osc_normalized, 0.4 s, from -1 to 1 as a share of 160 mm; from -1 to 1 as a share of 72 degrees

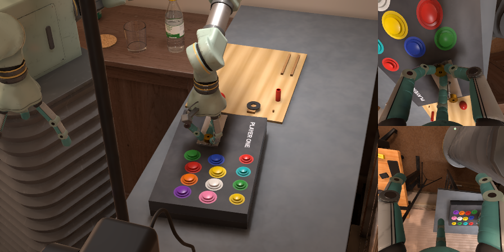R 305 -169 274, 0 0 -100, 0 100 0, 142, tips 0 -82 147, 71 41 147, -71 41 147. L 431 243 78, -1 0 -100, -78 -63 0, 18, tips 0 16 144, 12 -13 145, -17 -4 146. Base. Camera 1208 -625 1022, -55 57 -61, 74 67 -5

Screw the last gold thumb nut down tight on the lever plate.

[0.000, 0.000, 0.000, 0.000, 0.000, 0.000, -1.00, 0.000, 0.000, 0.000, 0.000, 0.000, 0.000, 0.000, 0.000, 0.000, -0.001, 0.000, 0.000, -0.006, -0.002, -0.324, 0.96, 0.000, 0.000, 0.000, 0.014, 0.031, -0.003, 0.020, -0.025, -0.004, 0.000, 0.000, 0.000]
